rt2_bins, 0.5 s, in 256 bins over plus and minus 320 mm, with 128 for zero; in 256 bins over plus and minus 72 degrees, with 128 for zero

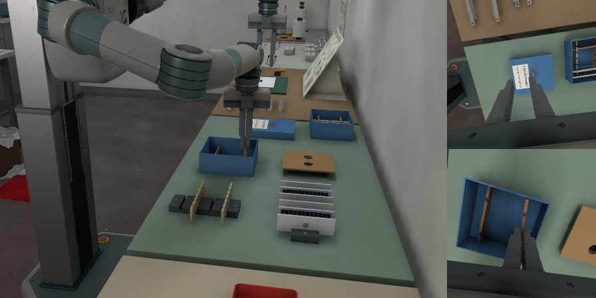R 541 -123 71, 0 0 -100, 99 14 0, 4. L 566 249 238, 0 -1 -100, 100 0 0, 30. Base. Camera 665 -1353 557, -14 92 -38, 99 16 2

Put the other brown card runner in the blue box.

0 128 128 117 128 128 121 255 128 128 128 128 128 128 195 128 128 128
